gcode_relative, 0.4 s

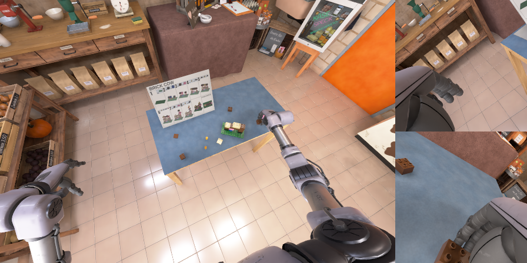R 503 -623 65, 0 0 -100, 92 -39 0, 26, tips 15 25 124, 22 66 125, 5 66 125, -11 40 60, -27 38 55. L 470 364 307, 0 0 -100, -100 0 0, 96, tips 15 12 123, 26 -105 124, 5 -106 125, -16 -106 122, -40 -102 103. Base. Head -23 62. Camera 219 -25 842, 43 -18 -88, -39 -92 0

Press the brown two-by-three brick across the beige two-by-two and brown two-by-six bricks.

T1 G91 G1 X22.1 Y72.9 Z43.2 A0.2 B0.2 C-4.5 S10.8
T1 M100 (ring) 0.0 1.0 -1.4
T1 M100 (little) 0.0 1.0 -1.7
